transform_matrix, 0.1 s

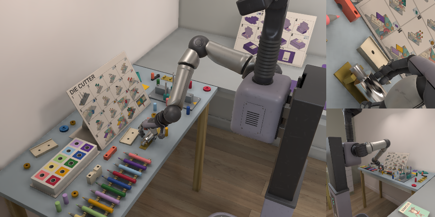R 470 44 27, 10 -9 -99, 99 1 10, 39, tips 13 13 104, 20 65 105, 5 65 105, -8 34 56. Base. Camera -113 1022 1007, 37 -72 -59, -89 -46 0
matrix: 0.000 0.995 0.101 0.470 0.996 0.009 -0.087 0.044 -0.087 0.101 -0.991 0.027; gripper: 0.039; thumb: 0.013 0.013 0.104; index: 0.020 0.065 0.105; middle: 0.005 0.065 0.105; ring: -0.008 0.034 0.056
base: 0.000 0.000 0.000

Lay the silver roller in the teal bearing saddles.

matrix: -0.002 0.995 0.101 0.470 0.996 0.011 -0.085 0.044 -0.086 0.100 -0.991 0.027; gripper: 0.031; thumb: 0.013 0.018 0.104; index: 0.020 0.060 0.105; middle: 0.005 0.061 0.105; ring: -0.008 0.034 0.055
